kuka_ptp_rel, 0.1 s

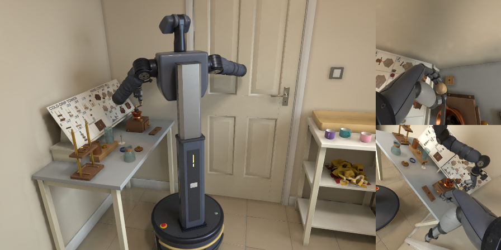R joints 61 60 -71 133 82 -58 -12, 360 -111 1047, 0 0 -100, 18 98 0, 96, tips 15 -12 123, 21 106 124, 4 106 125, -13 107 122, -28 104 102. L joints 41 29 -39 90 30 -81 33, 611 197 963, -12 0 -99, -99 1 12, 34, tips 15 -21 124, 23 -69 125, 6 -69 126, -10 -43 56, -22 -42 51. Torso joints 805. Base. Camera -1470 412 1541, 89 -26 -36, -29 -96 -3

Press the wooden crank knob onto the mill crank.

L: PTP_REL {A1 0.10, A2 -0.01, A3 0.01, A4 0.00, A5 0.05, A6 -0.10, A7 -0.02}
L: GRIP(35.1)
L: SET_thumb({thumb_x -1.1, thumb_y -0.1, thumb_z 0.0})
L: SET_ring({ring_x 0.0, ring_y 1.0, ring_z 4.0})
L: SET_little({little_x 1.0, little_y 1.0, little_z 4.0})
